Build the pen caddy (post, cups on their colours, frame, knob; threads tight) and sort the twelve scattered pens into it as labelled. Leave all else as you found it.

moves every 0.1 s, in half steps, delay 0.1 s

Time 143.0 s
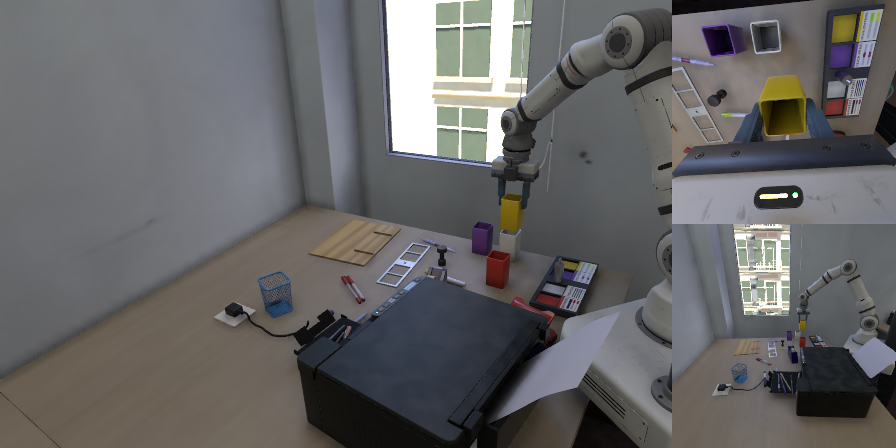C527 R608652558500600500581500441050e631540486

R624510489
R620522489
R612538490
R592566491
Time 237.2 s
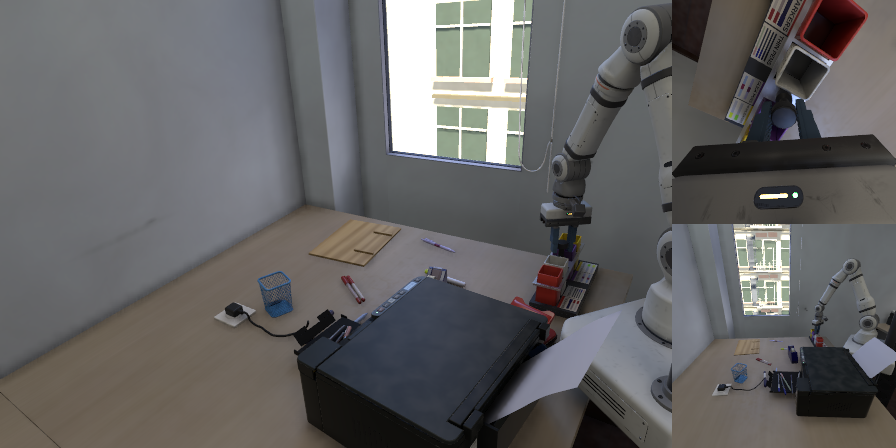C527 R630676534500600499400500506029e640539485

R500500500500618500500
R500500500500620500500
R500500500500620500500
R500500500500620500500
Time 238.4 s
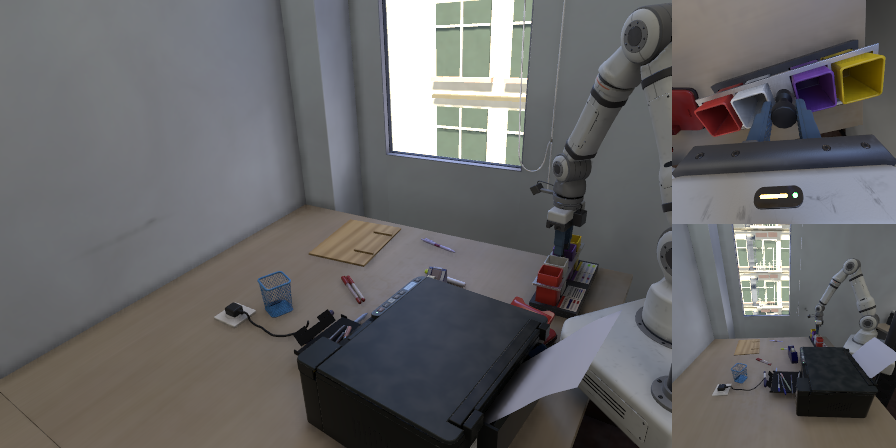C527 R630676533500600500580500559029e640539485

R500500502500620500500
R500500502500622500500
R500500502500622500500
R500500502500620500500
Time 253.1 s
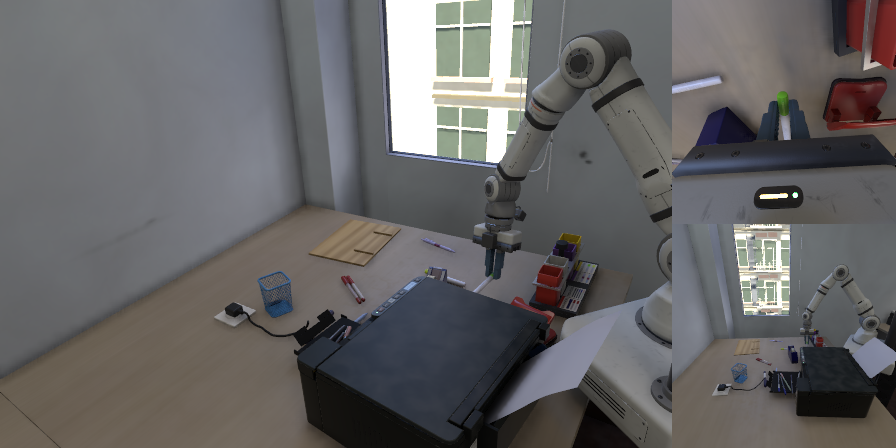C527 R585683523493598484564492424013e616547490

R615424558523534439500
R619424557522536437500
R617420555524538435500
R617420553524536435500
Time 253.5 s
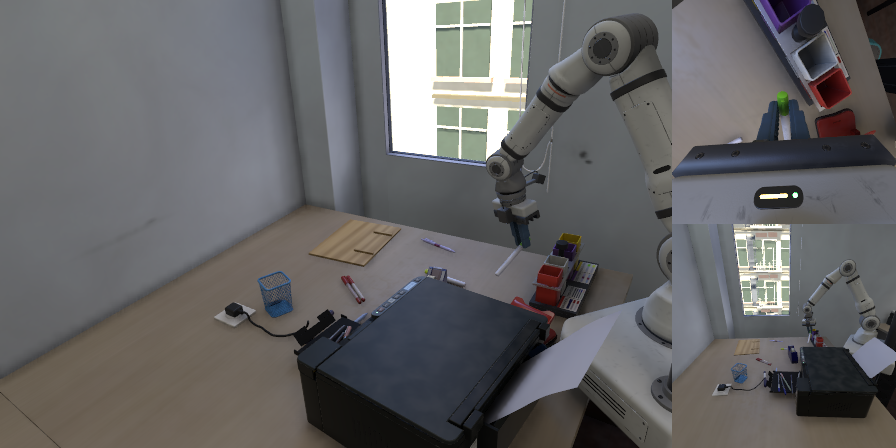C527 R607667534529596495539484409013e622541483

R615418554524536437500
R615418552523534441500
R615422552521532445500
R611434548517528451500
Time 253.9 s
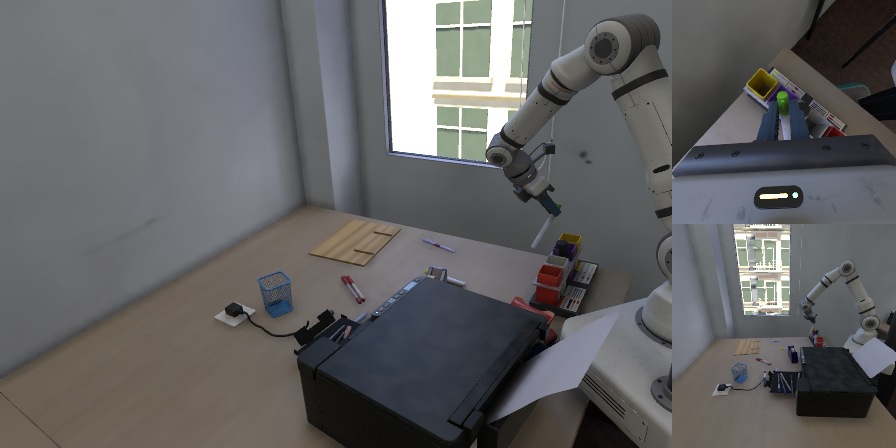C527 R631651544565576498509489401013e624542486

R588474541514522461500
R562514529508514471500
R529536516503508484500
R508536506
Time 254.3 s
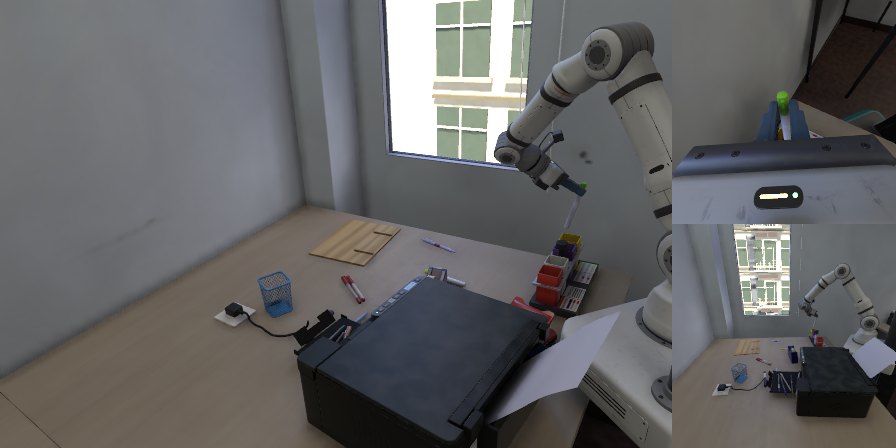C527 R649644553583555492491499400013e626547495

R500522500
hold
R500502500
hold
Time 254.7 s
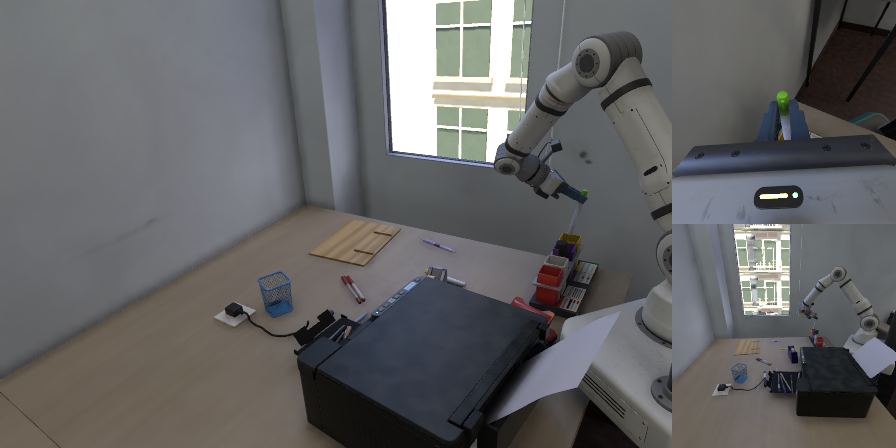C527 R650649553584553491490500401013e624550499

hold
R498522500
R496544500
R494560500
R494560500
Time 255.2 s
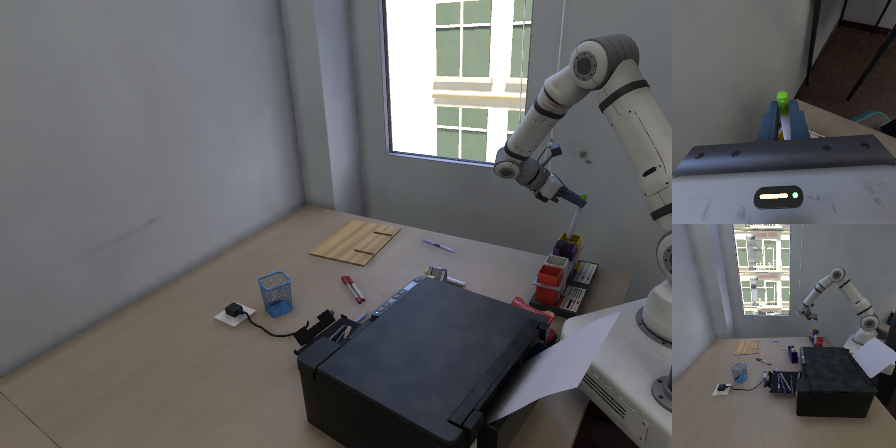C527 R649653553584553491490500401013e623552501

R494562498502500500500
R494562498
R494552500
R496540500500500500511
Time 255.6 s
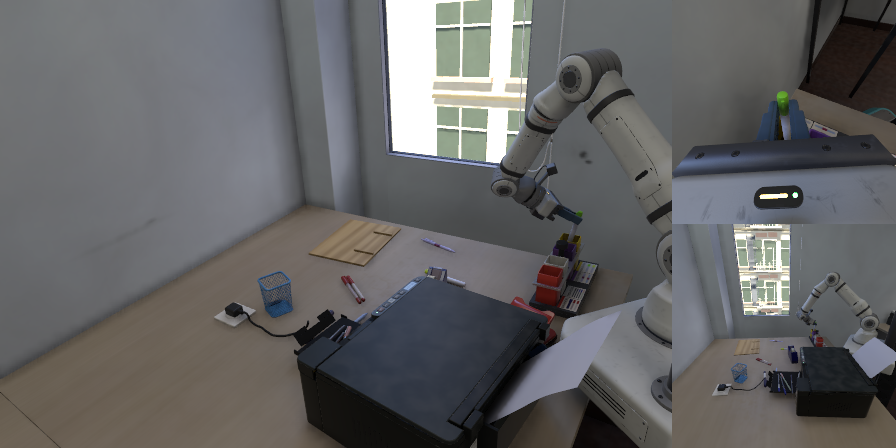C527 R648666553584553491490500401013e620560507

R498522500
hold
hold
hold
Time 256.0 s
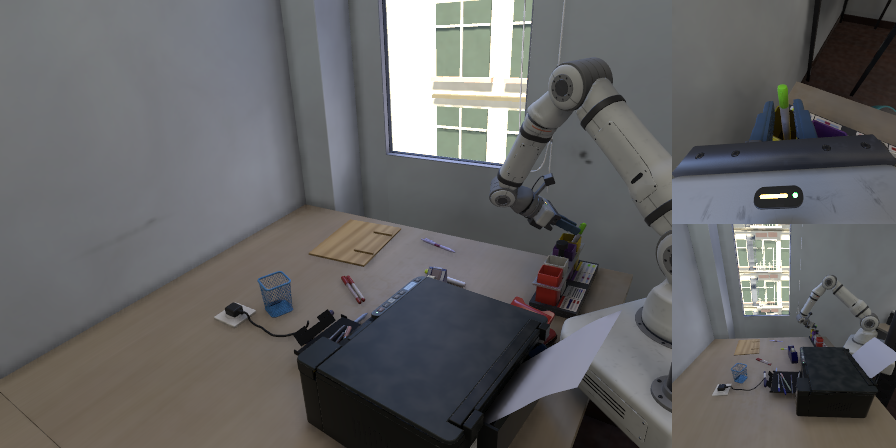C527 R648672553585553491490500401024e618563510

hold
R486482501
R470464502498498500509
R452452503492490504500
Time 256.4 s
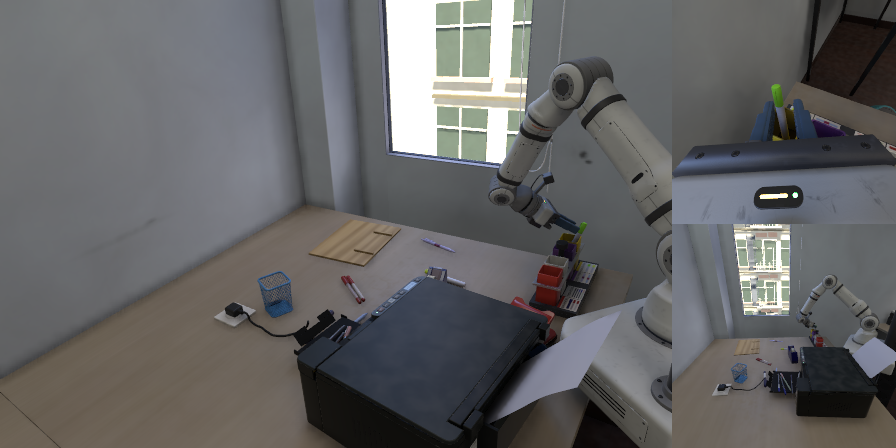C527 R646669554584553491490500401024e618563510

R438456506482480509500
R408472511465462516500
R383492515449446521500
R371510515439434525500
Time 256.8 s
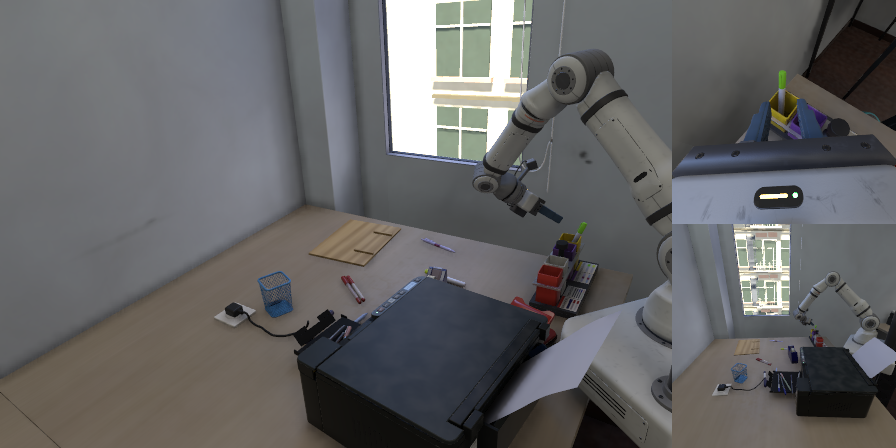C527 R631662555581559498510483402033e614558503

R375524513435430528500
R380530511434428530500
R384532509432428530500
R386530508432428530500
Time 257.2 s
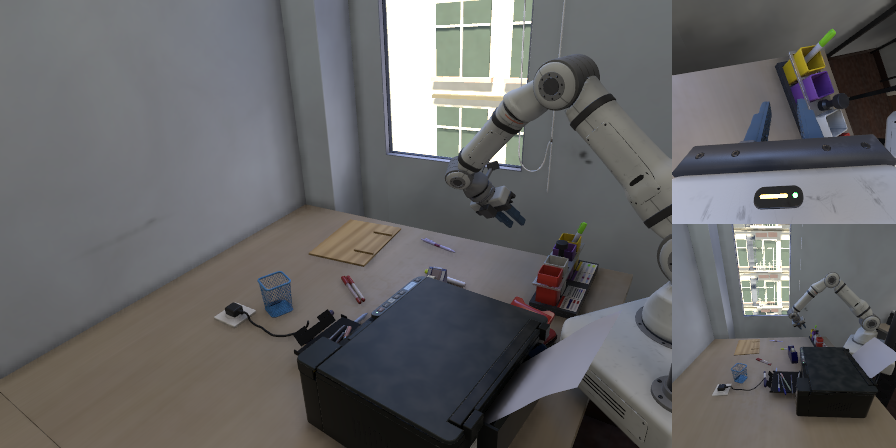C527 R606667558567574504558451435033e606559500

R388530506432428530500
R386530506434428532500
R388530504434428532500
R384532505432428530500
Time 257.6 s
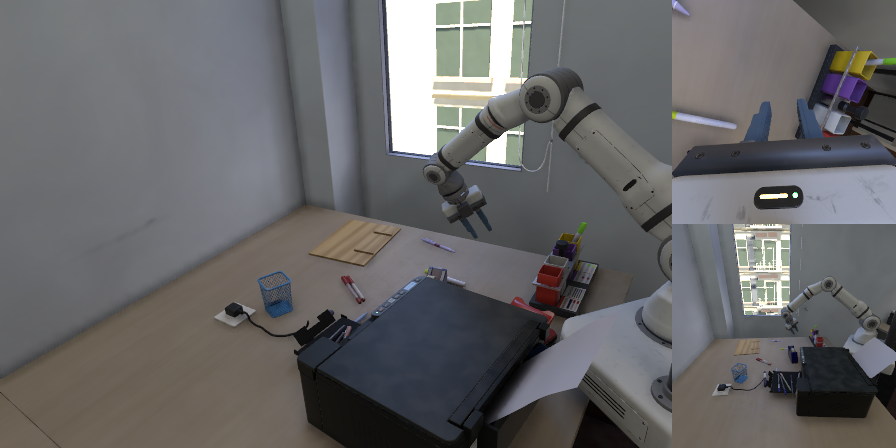C527 R583672559550587495587450497033e600565502

R382534503434428530500
R384542503437432528500
R396548502443440525500
R420562501453452521500
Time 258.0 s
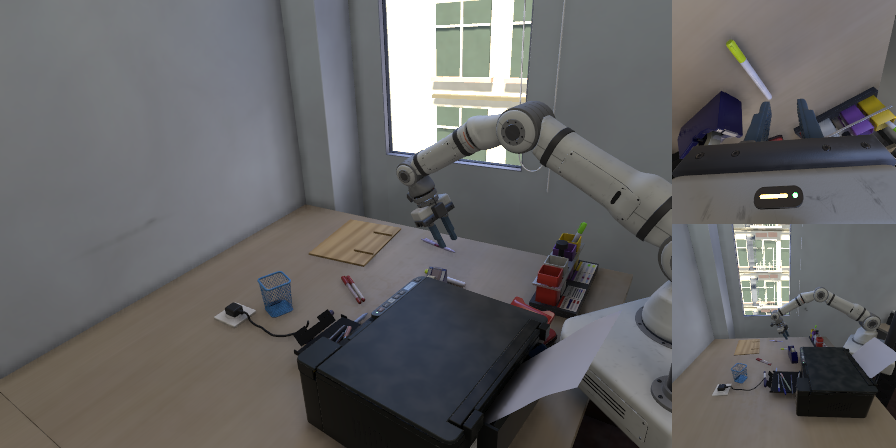C527 R559679560539589476581480556033e591583508

R448568501467464516500
R476562499482480509500
R494546500
R500526500
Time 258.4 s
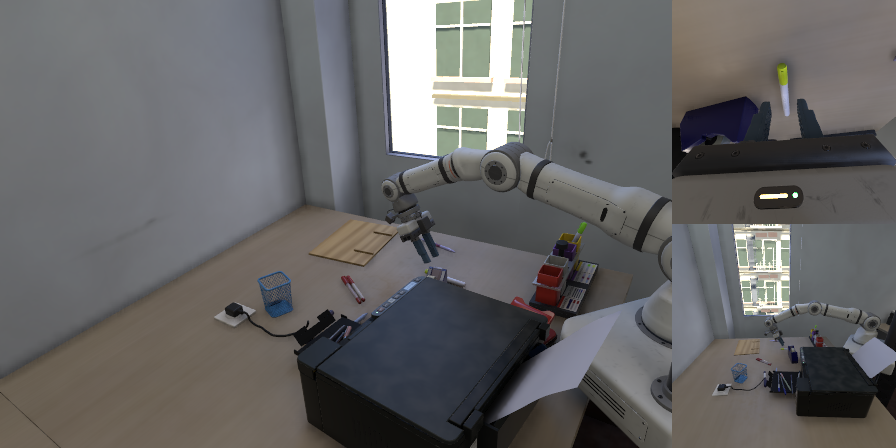C527 R549692560537587467567500574033e585606513

R502510500500502500500
R500500500
hold
hold
R502514502
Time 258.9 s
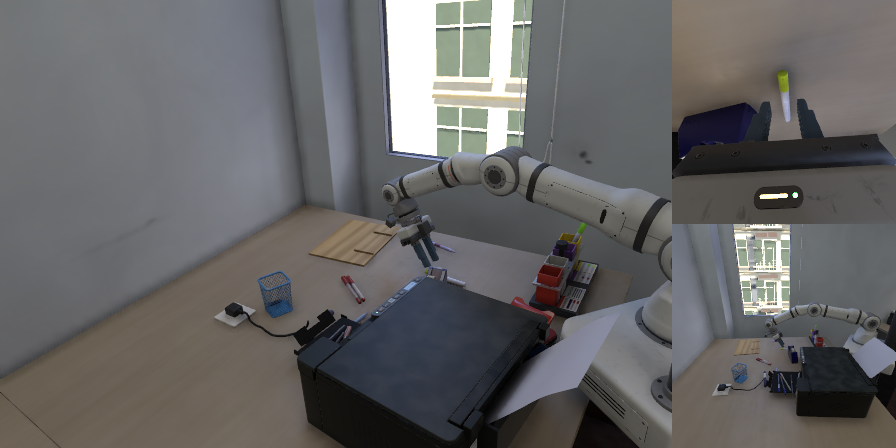C527 R550694560537587466568500573033e584609514

R502530502500502500500
R502538502
R500532502
R500524500
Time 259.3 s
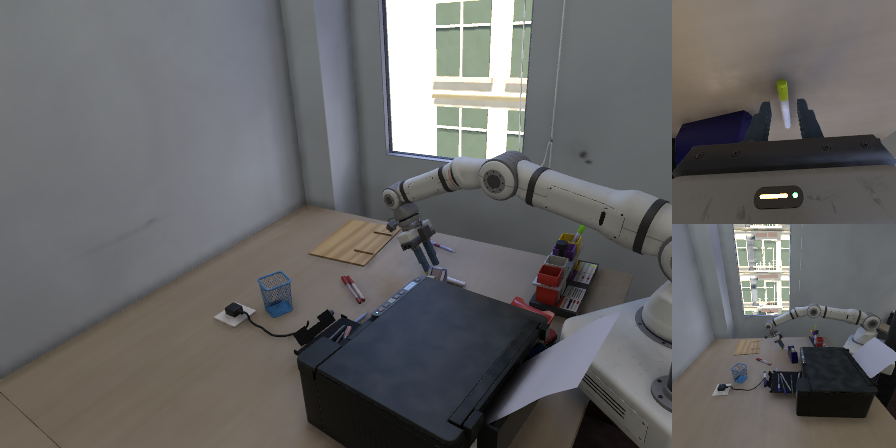C527 R550699560536587466569500573033e584613514

R500520500
hold
R500504500
hold
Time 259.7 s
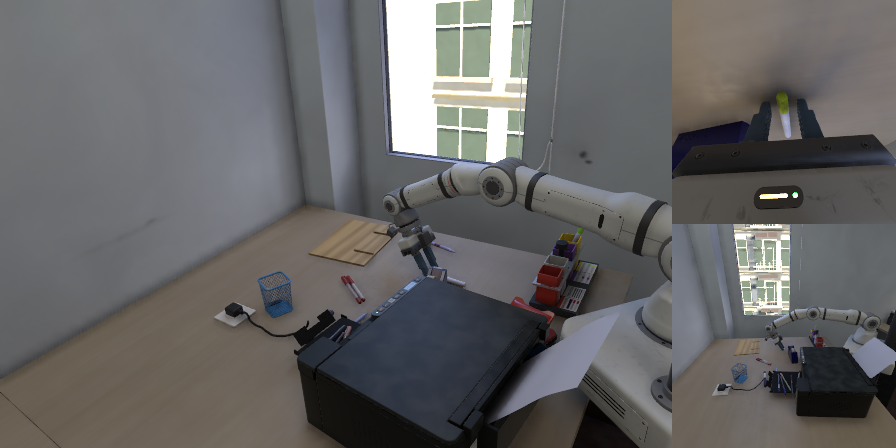C527 R550703561536587466569500573033e584616515

R500500498500500500476
hold
hold
hold
hold
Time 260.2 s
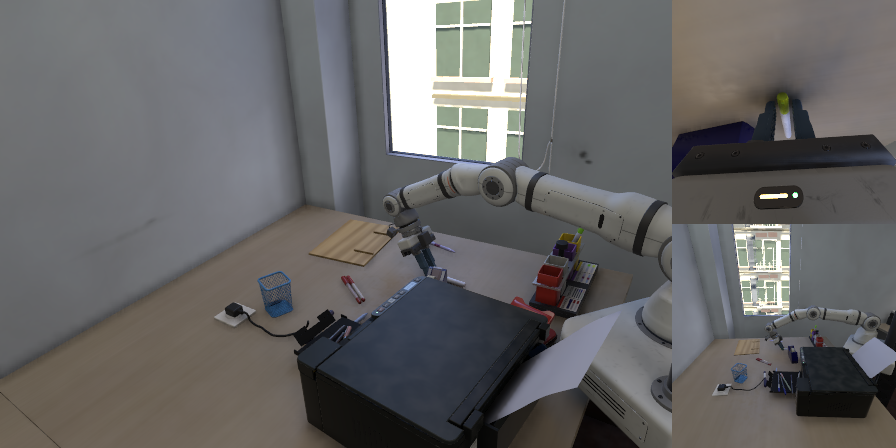C527 R550703560536587466568500573016e584616515

hold
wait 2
R500480500
R502458500500502500500
R512434499508510498500
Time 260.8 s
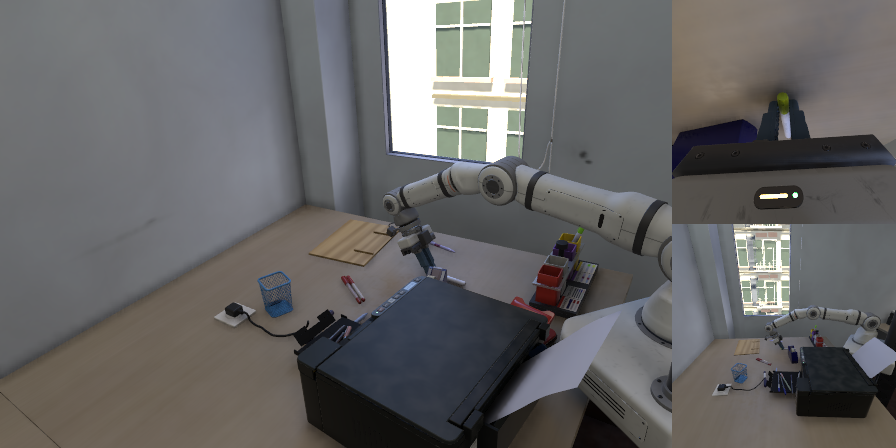C527 R550701561536587466569500573013e584615515

R528426500516520493500
R554420499527534486500
R580424495535546484500
R600428494543556480500
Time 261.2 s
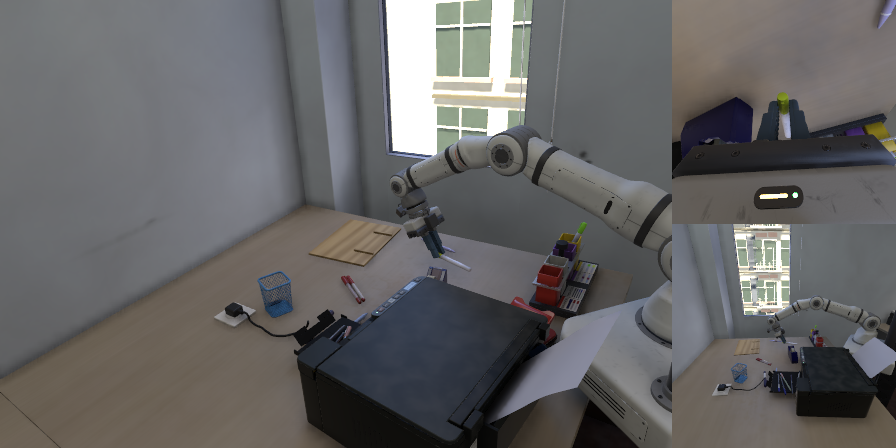C527 R557686560536589472580486559013e588597513

R612432496547562477500
R616438495551566475500
R618440495555570475500
R616440493557572475500
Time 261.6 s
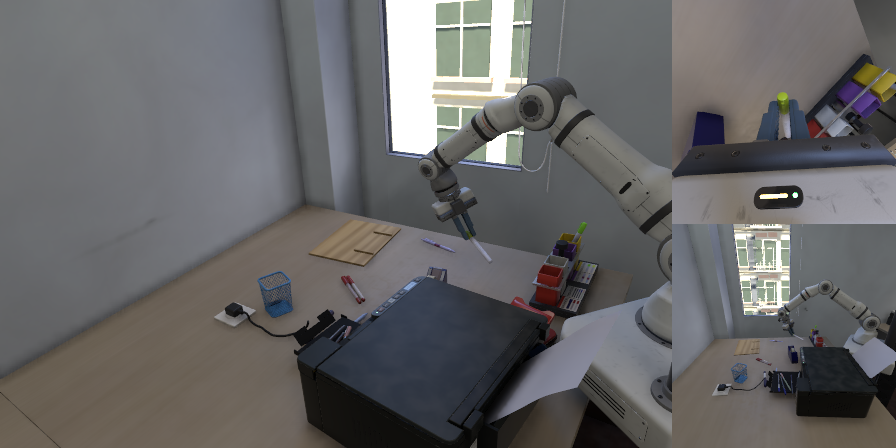C527 R580673559541590485591461511013e600571506

R616440493557574473500
R616440493557574473500
R616440493557574473500
R618438493557574473500
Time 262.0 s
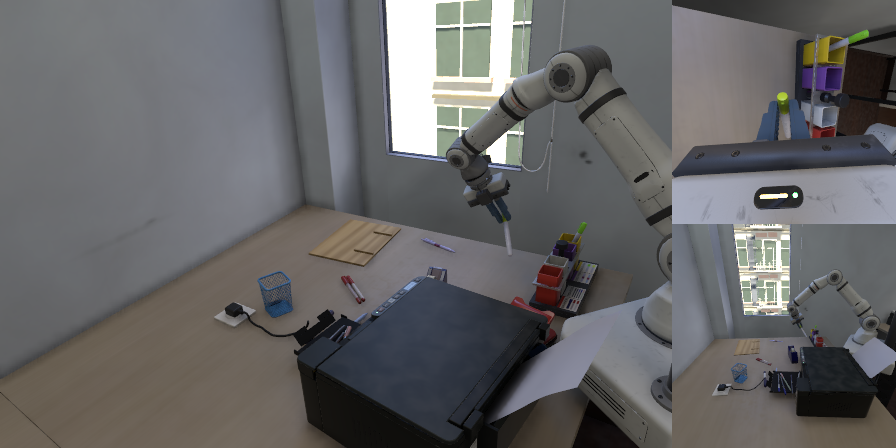C527 R603661558552585497573454449013e611555498

R620436493557574473500
R620436491555570475500
R620438489551566475500
R622444489547560477500
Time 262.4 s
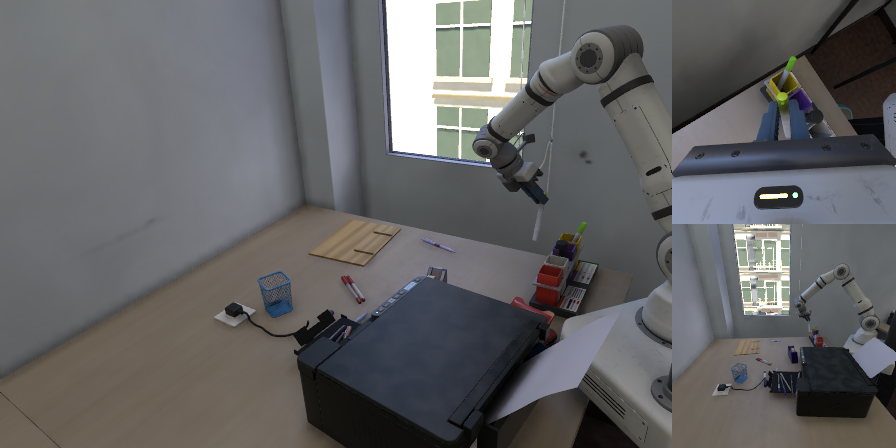C527 R627648556565576498529473408013e621547492

R616458489541554480500
R590492491531542484500
R556528495521530489500
R524542501
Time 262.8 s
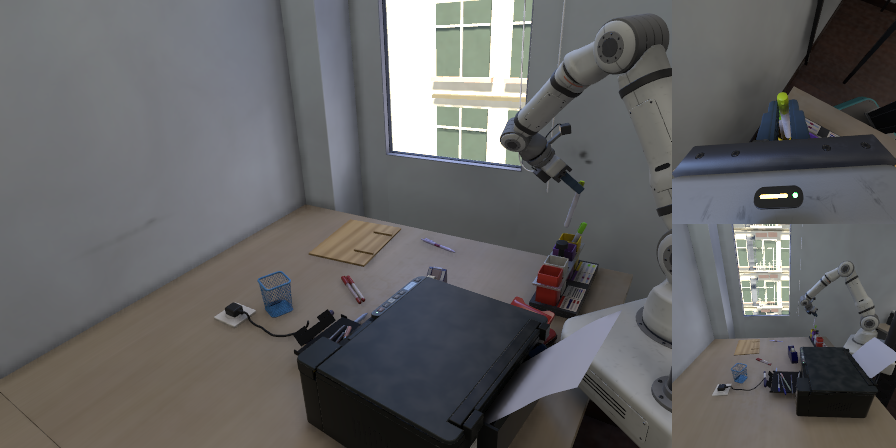C527 R648643553573568493494497400013e629543490

R506538500504504498500
R500520500
R498508500500500500500
hold
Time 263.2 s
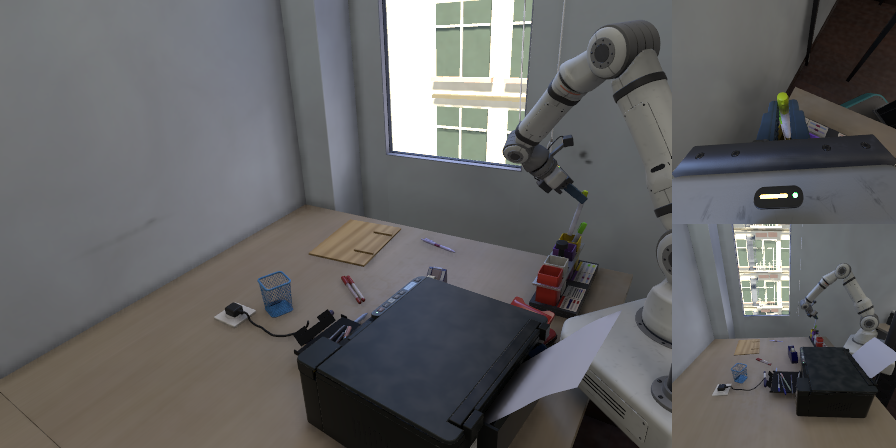C527 R649649553574567493490500400013e629545494

R500500500
hold
R500510500
R498530500
R496548500
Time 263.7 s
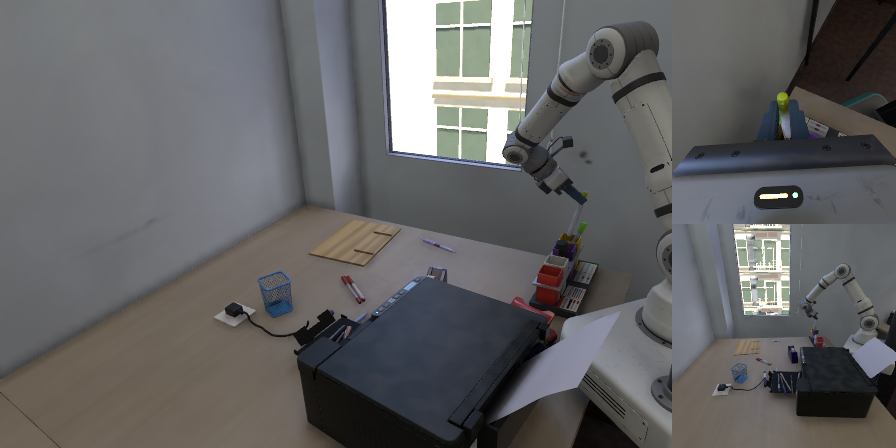C527 R649651553574567492490500401013e629546494

R494558500
R494560498
R494560498
R494554500
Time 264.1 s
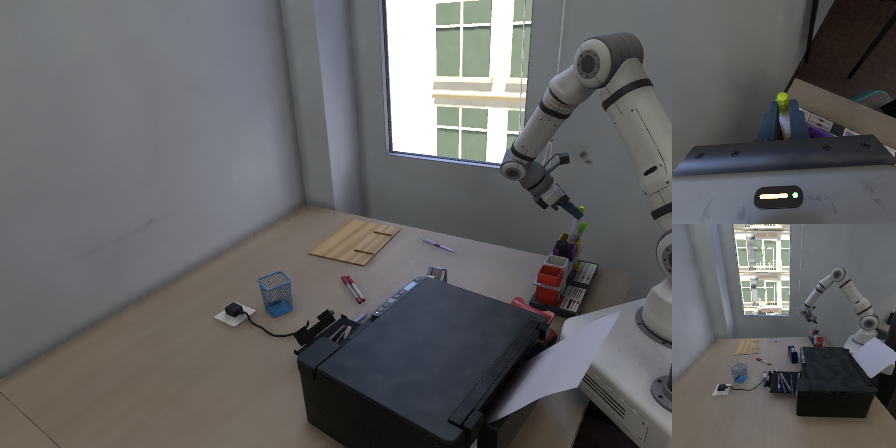C527 R648662553574567492490500401013e626551500

R496544500
R498528500502500500511
R500514500
R500502500500500500500
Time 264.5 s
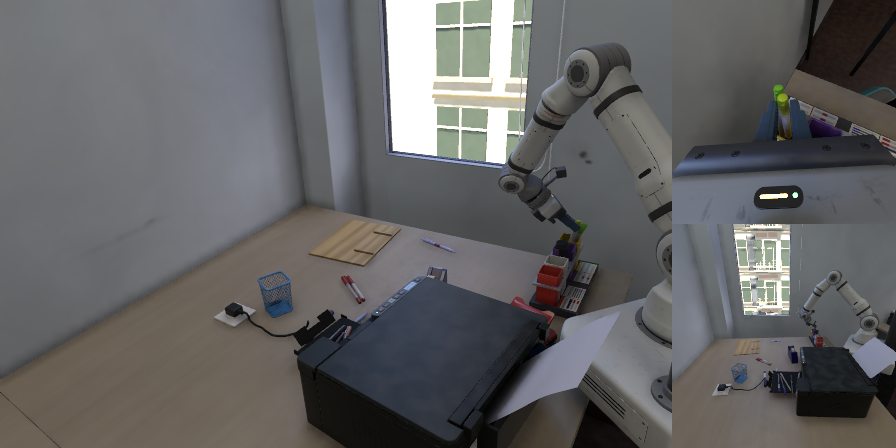C527 R647670553574567493490500401019e624556505

hold
hold
hold
R488484501
R474468501500500500507
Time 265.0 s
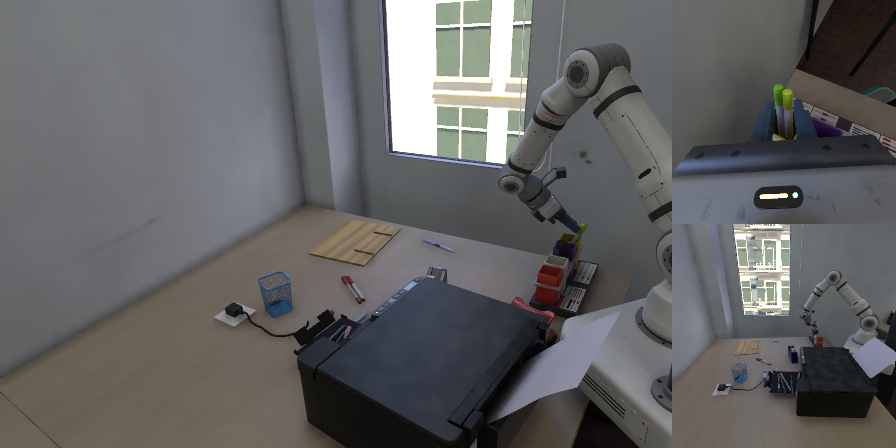C527 R647670553574567492490500401024e623556505

R456456506502502504500
R445458511505506510500
R421474529511514521500
R402494544516520531500
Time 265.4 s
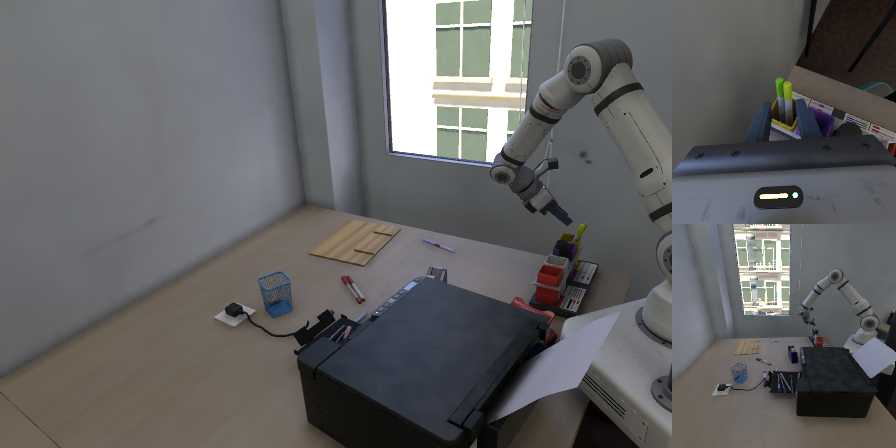C527 R640663555572569492488501401031e622553501

R387518557520526539500
R383532563525528545500
R384540569527532551500
R384542571527532555500
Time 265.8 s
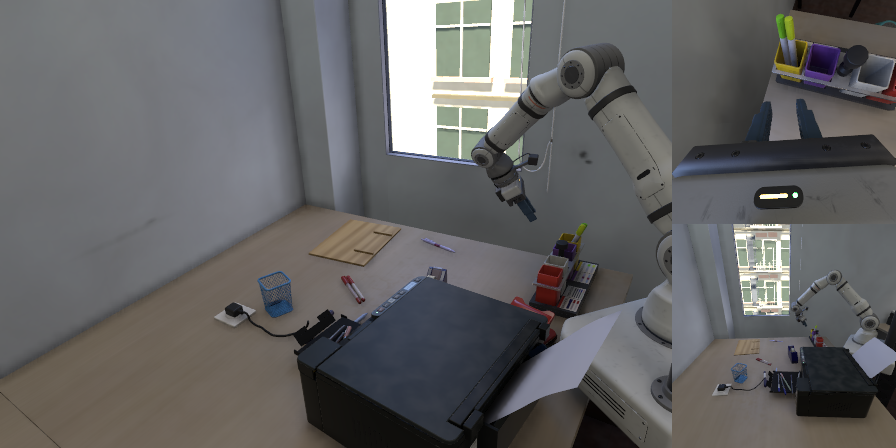C527 R618665565551586493470509405031e619556503

R384542573529534554500
R382540573529534554500
R382540571529534554500
R386542573527532553500
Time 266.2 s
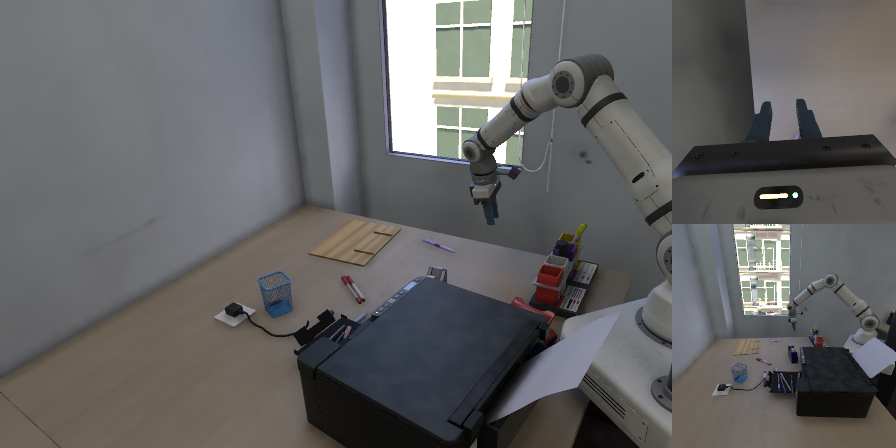C527 R595673579517599503446512417031e617562508

R392550570525528549500
R403558564522526543500
R431566546518520531500
R457568526513514521500
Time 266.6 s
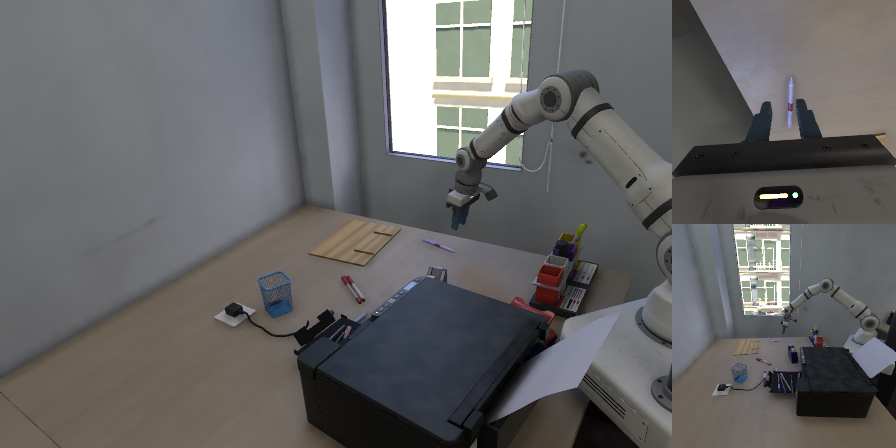C527 R573683593487597519427504431031e613570514

R483560511509506512500
R496544504
R500522500
hold
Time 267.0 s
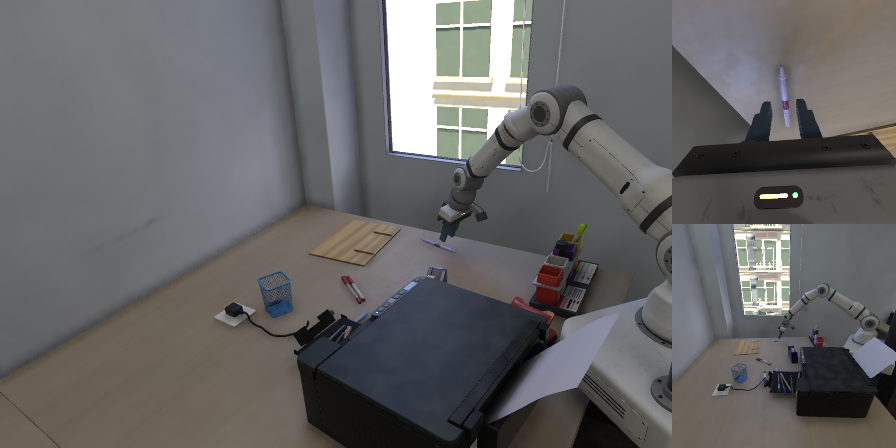C527 R567694597479594526423501436031e610578518

hold
hold
hold
R502514500498500502500
R502526498
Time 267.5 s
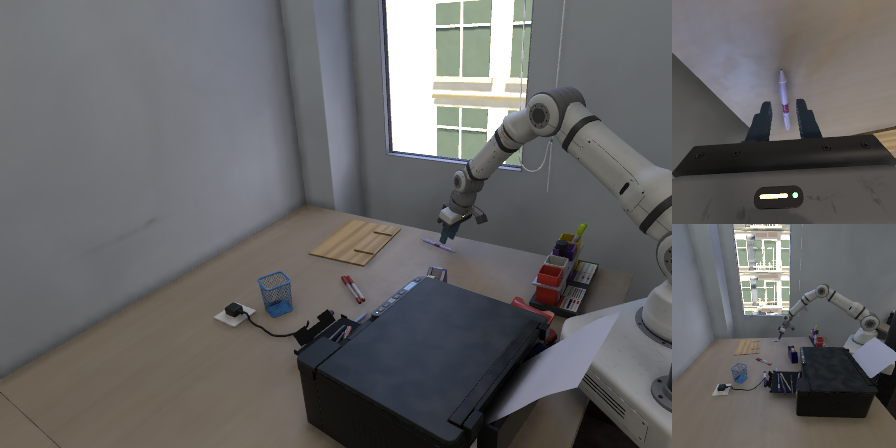C527 R567695597479594527423501436031e610579518

R502534500
R498530498
R500524498
R500516500
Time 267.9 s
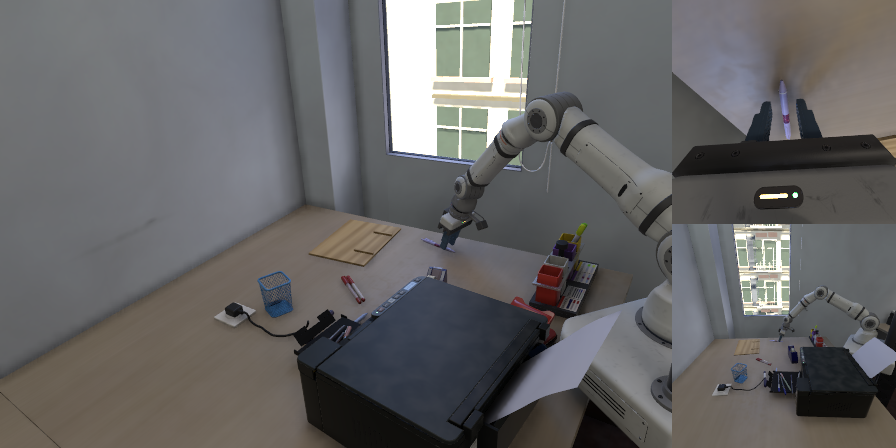C527 R567701597478594526423499436031e610582520

hold
hold
R500500500
R500500500500500500477
hold
